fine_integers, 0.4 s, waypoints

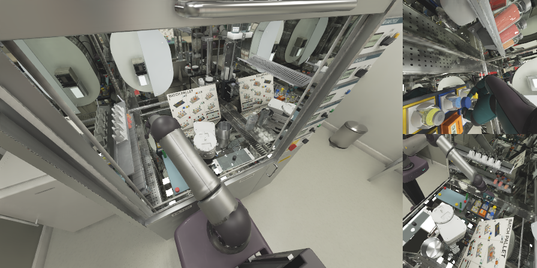R 801 126 94, 28 -33 -90, 76 65 1, 13, tips 16 26 124, 15 64 125, 6 45 63, -10 43 56, -22 42 51. Base. Camera 17 121 784, 63 -29 -72, -42 -91 0
80095,12634,9373,11482,24684,-2545,1342,1559,2605,12382,1536,6420,12523,646,4474,6270,-1001,4313,5607,-2162,4156,5094,0,0,0

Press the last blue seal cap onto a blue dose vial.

80034,12599,7961,11483,24691,-2521,0,1646,3500,12180,1637,5511,12321,643,4461,6251,-1019,4274,5548,-2081,4077,5180,-12,-23,0
